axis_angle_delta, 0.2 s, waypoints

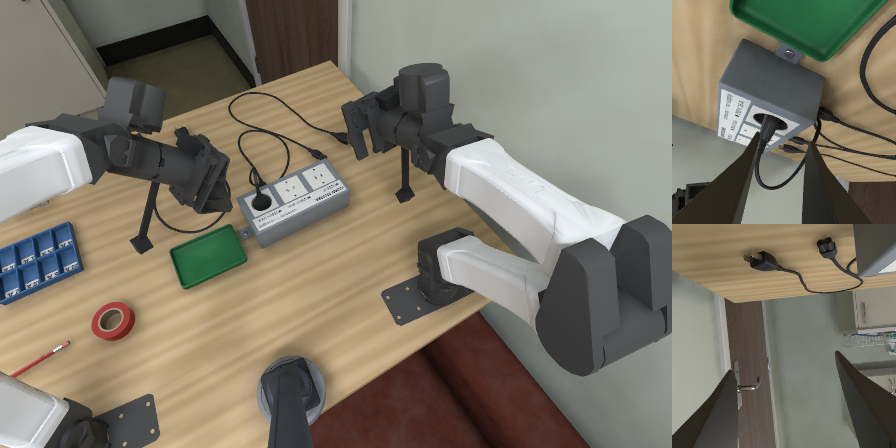R 349 -296 129, 90 10 -42, -15 98 -9, 75. L 326 3 101, 8 -65 -75, 95 29 -15, 36. Camera -97 -28 631, 48 -22 -85, -41 -91 0

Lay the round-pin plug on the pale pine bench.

left position: 0.1 -2.0 -0.6; rotation: 0.04 -0.59 -0.80 8.0
